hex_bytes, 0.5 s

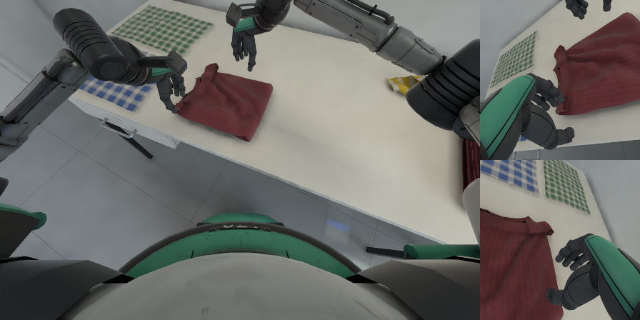R 13 330 486, 1 100 0, -55 0 84, 46, tips 15 16 124, 21 77 125, 4 77 125, -12 77 122, -27 79 109. L -173 332 328, -1 100 -1, -12 -1 -99, 45, tips 15 -17 124, 21 -77 125, 4 -77 126, -13 -78 122, -28 -79 109. Base. Head 0 57. Camera 1252, 0 91 41, 100 0 0

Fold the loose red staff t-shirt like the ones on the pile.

80080080080080080084F8008008008008008008008008008008008008008008008008008008008008008688008008008008008008008008008008008008008008006B4381A05800800
